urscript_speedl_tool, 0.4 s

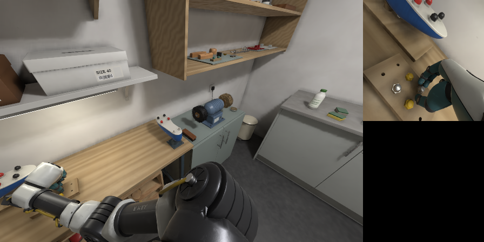R -577 621 299, 0 100 1, -83 -1 55, 21, tips 15 29 124, 23 65 125, 7 66 125, -10 40 66, -21 39 59. Base. Camera 1535, 0 59 80, 100 -1 0

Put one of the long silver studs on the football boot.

speedl(in_tool([0.000, 0.000, 0.000, 0.00, 0.00, 0.00]), a=5)
rq_move(235)
set_thumb([0.000, 0.012, 0.000])
set_index([0.000, -0.012, 0.000])
set_middle([-0.001, -0.017, 0.000])
set_ring([0.000, 0.000, 0.000])
set_little([0.000, 0.000, 0.000])
set_base([0.000, 0.000, 0.000])
